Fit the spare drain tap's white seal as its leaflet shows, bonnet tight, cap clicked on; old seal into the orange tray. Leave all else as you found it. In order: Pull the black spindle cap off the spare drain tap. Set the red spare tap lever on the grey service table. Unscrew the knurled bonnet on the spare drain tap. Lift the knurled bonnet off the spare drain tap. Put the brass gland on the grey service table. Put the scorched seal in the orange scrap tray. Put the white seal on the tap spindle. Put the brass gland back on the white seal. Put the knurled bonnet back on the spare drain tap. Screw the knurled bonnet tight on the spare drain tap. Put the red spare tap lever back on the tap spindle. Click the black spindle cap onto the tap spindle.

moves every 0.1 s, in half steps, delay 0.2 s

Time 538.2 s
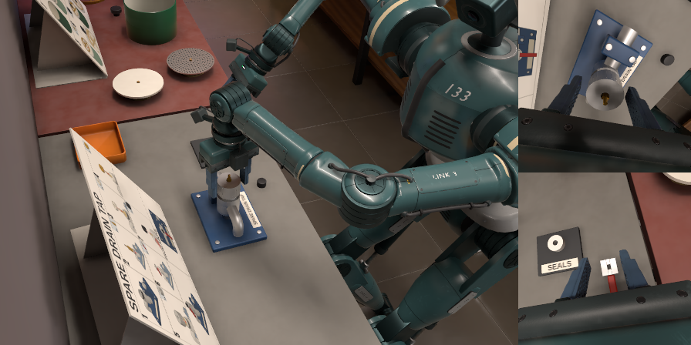C544 R492723539440577478466500594044e570654606 L498713457500600500588500548065e555666409

L500500500500614500500
L500500500502612500500
L500500500502612500500e500504500
L500500500500614500500
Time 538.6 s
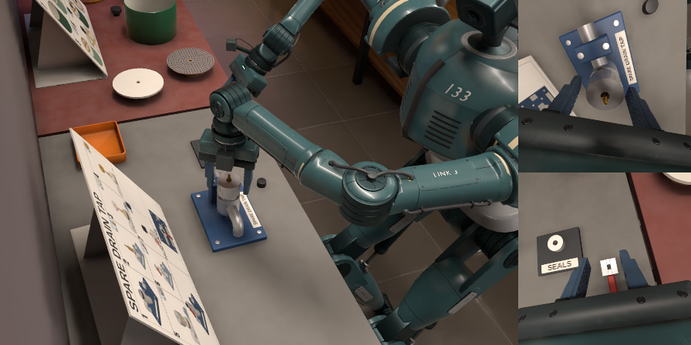C544 R492723539440577478466500594044e570654606 L498713457500600500598500479065e555665408

L500502500500612500500
L500502500500612500500
L500500500500610500500
L500500500500614500500
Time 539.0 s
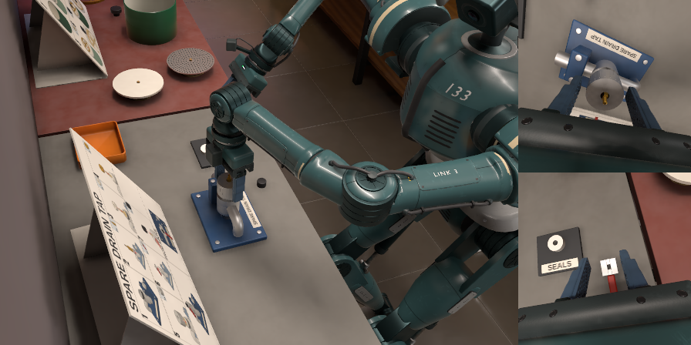C544 R492723539440577478466500594044e570654606 L498713457500600500542500409065e555665408

L500500500502606500472
L500500500502572500500
hold
L500500500498468500500
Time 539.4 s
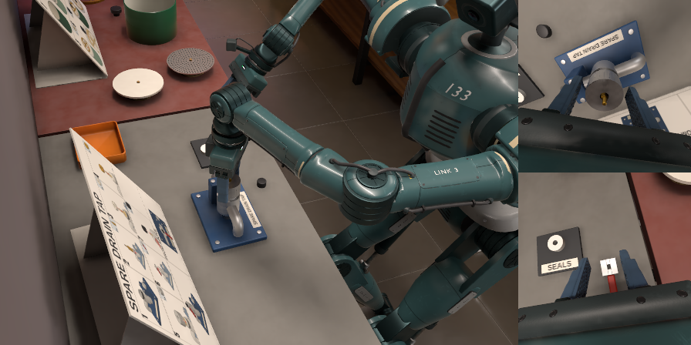C544 R492723539440577478466500594044e570654606 L498714457500600500466500406061e555664408

L500500498498414498500
L500500498498390498500
L500500500498382500500
L500498500498384500500e500510502
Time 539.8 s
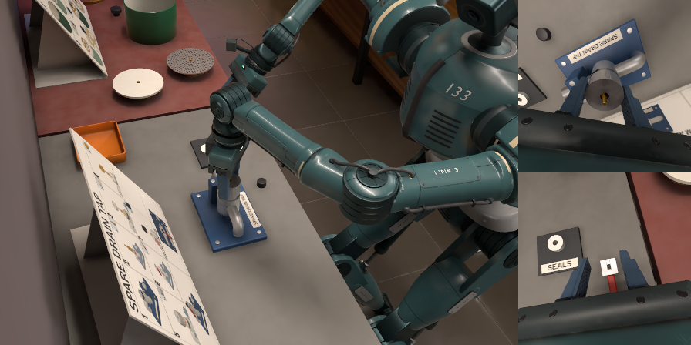C544 R492723539440577478466500594044e570654606 L498714457500600500479500402047e555664408

L500498500498382500500
L500498500498384500500
L500498500498386500500
L500498500498386498500
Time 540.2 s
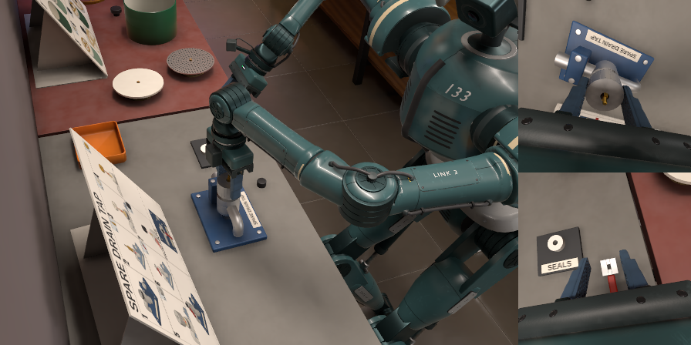C544 R492723539440577478466500594044e570654606 L498714457500600501559501420047e555665408

L500498500498384498500
L500498500498384498500
L500498500498382498500
L500498500498384498500
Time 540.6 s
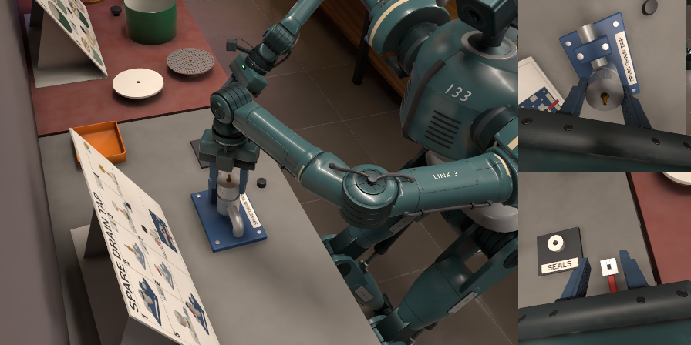C544 R492723539440577478466500594044e570654606 L499713457499600501599501488047e555666408

L500498500498382498500
L498498500500384498500e499512508
L498498500500384500500
L498498500500382500500
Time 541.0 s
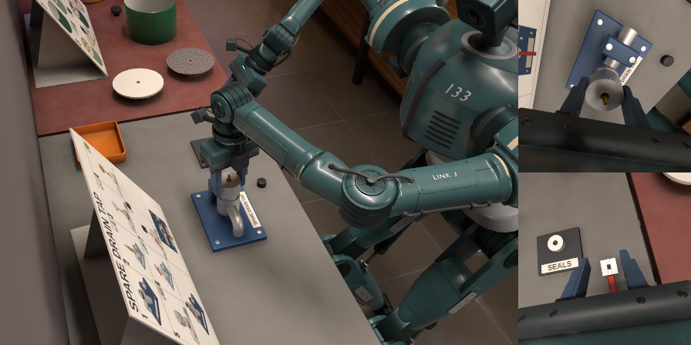C544 R492723539440577478466500594044e570654606 L499713457500600500575500566047e555667408

L498498500500384500500
L498498500498386500500
L498498500498384500500
L498498500498384500500
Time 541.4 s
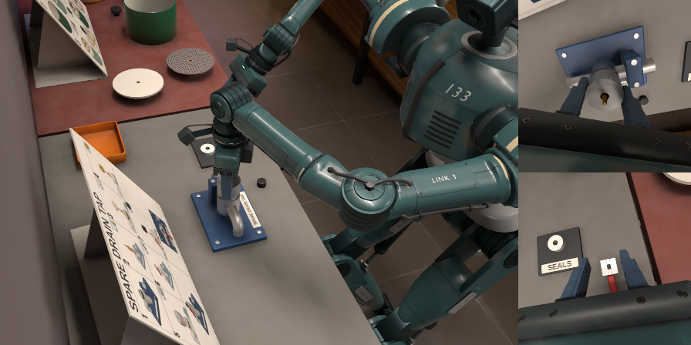C544 R492723539440577478466500594044e570654606 L499713457500600500501500600047e555669409

L498498498498384500500
L500498500498384500500
L500498500500384500500e501516506
L500498500500384500500
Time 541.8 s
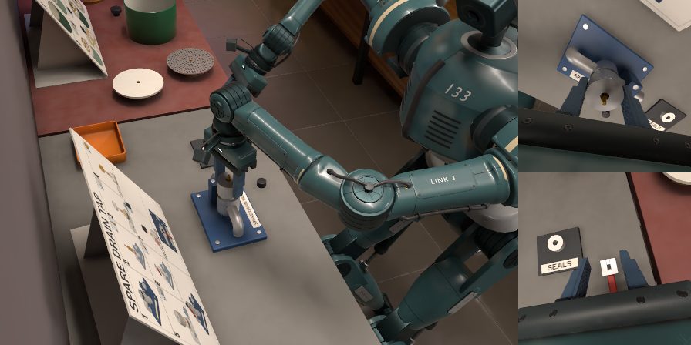C544 R492723539440577478466500594044e570654606 L499713457500600500427500568047e555670410

L500498500500384500500
L500498500498386500500
L500498500498392500500
L500492500500430500500
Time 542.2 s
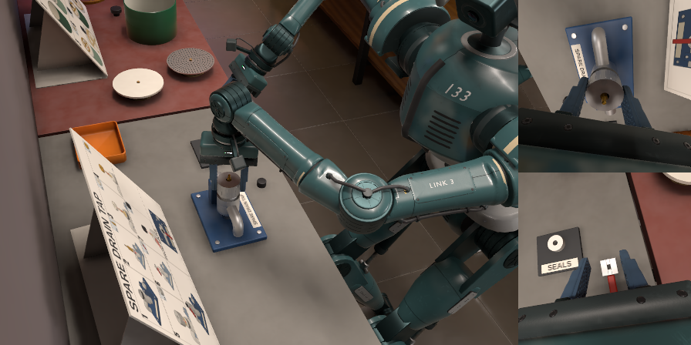C544 R492723539440577478466500594044e570654606 L499713457500600500400500492047e555673411

L500486500
L500488500
hold
L500498500
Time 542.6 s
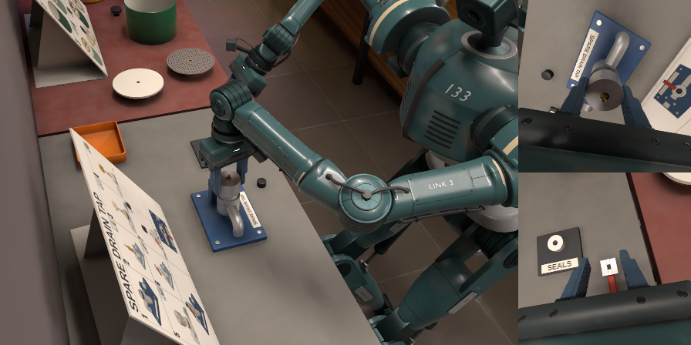C544 R492723539440577478466500594044e570654606 L498712457500600500418500443047e555674411

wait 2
Le499482492
Le497462484
Le495442483
Le498444486
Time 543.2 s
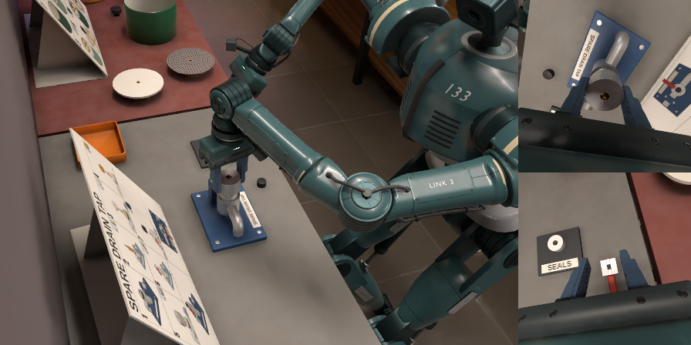C544 R492723539440577478466500594044e570654606 L498711457500600500417500444047e555672411

Le498442490
L502500498e499440496
Le502438500
Le503440506
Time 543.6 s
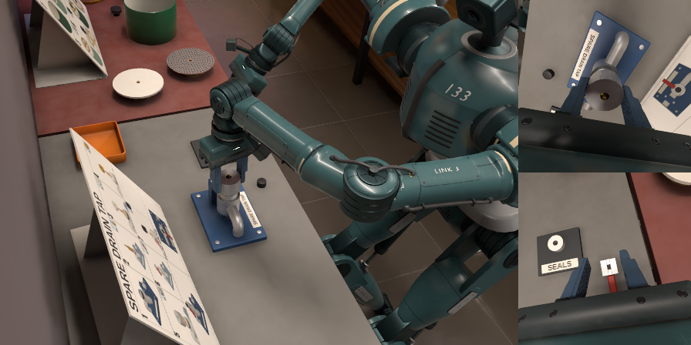C544 R492723539440577478466500594044e570654606 L498711458500600500417500444047e555661408

L500496500500500498500e506440513
L500498500e505444519
Le506448523
Le508450525
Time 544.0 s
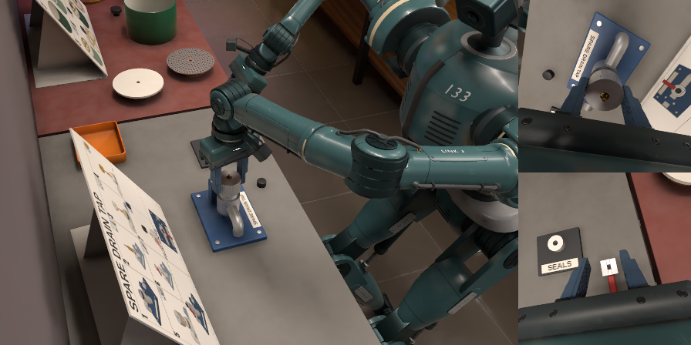C544 R492723539440577478466500594044e570654606 L499711457500600500417500444047e555648409

L500494498e510452525
L500480498500498500500e509462517
L500462498
L500448500
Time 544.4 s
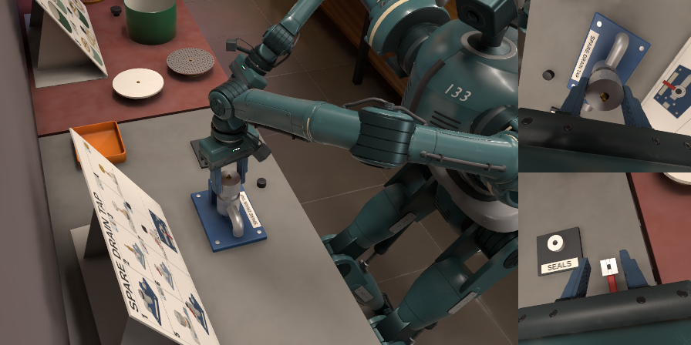C544 R492723539440577478466500594044e570654606 L498711457500600500417500444047e557638414

L504442497
L525450480
R501498496 L548466457
R501490482500498500500 L567484440
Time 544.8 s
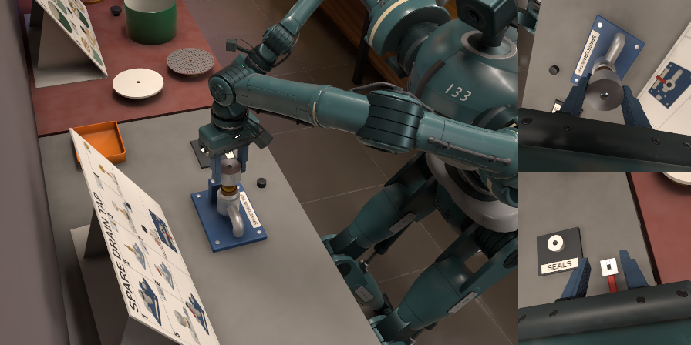C544 R492723539440577478466500594044e570654606 L499702457500600500418500443047e559632415

R502482463500494500500 L576500432e548454423
R503472437500488500500 L578520432e548462427
R506464416502484500503 L574536435e544478434
R508458403500480500500 L567556442
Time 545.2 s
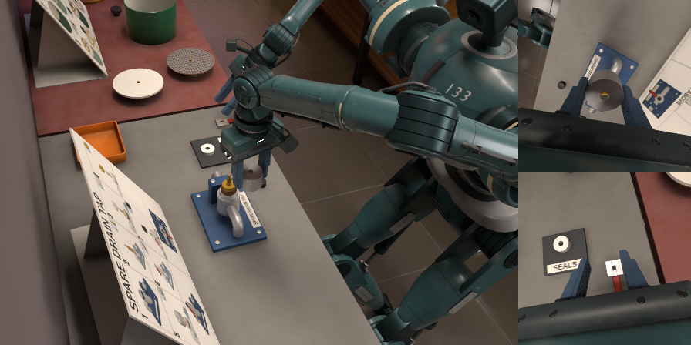C544 R492721535440577477464500593044e569656605 L511698446500600500418500443047e567623401

R507458399500480500500 L560570449
R507456397500480500500e428544459 L553578454
R509456395500480500500e422542446 L548582457e506502487
R509456397500480500500 L546582460e501492506
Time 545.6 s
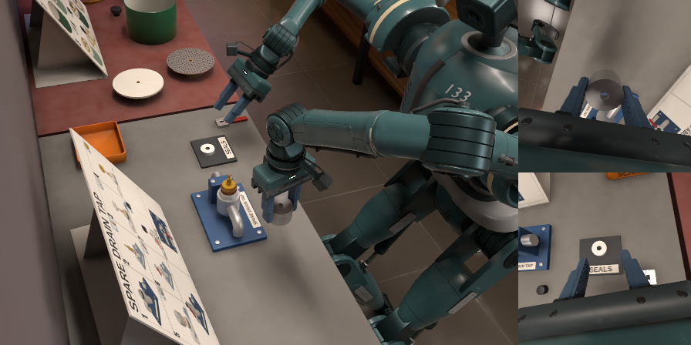C544 R494713516444577469452500588047e558665601 L525709434500600500418500443047e574621388

R509460399500480500503 L541572465e497490517
R507462397500480500500 L532556474e494494515
R508466393500480500500 L521536480e494496513
R510472391500480500500 L510518490
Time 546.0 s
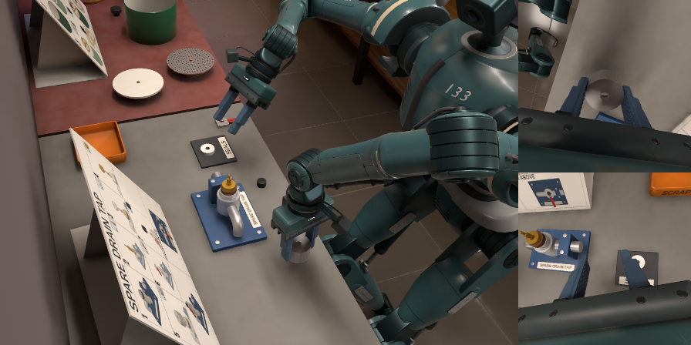C544 R495705497449577463441500581047e541673588 L533724427500600500417500443047e574621387

R510480393500480500500
R509488395500482500500
R508496403498484500500 L500498500
R505510432498488500500
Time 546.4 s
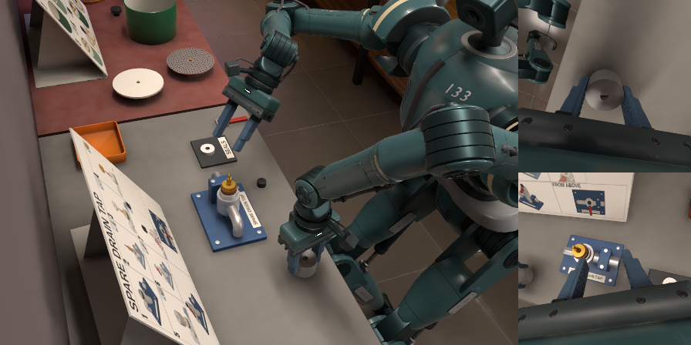C544 R497698472456578455429500570050e527677569 L537731423500600500417500444047e573620389

R502518463498492502500
R502516486
hold
hold
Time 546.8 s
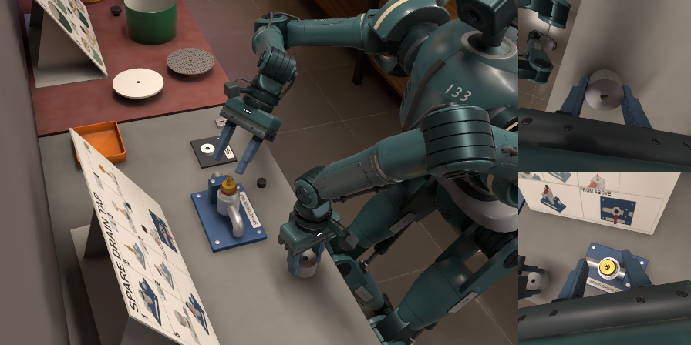C544 R498700457460577451423500564050e522680556 L537731423500600500417500444047e573620389

R500500500
R500504500
R500522500
R500542502
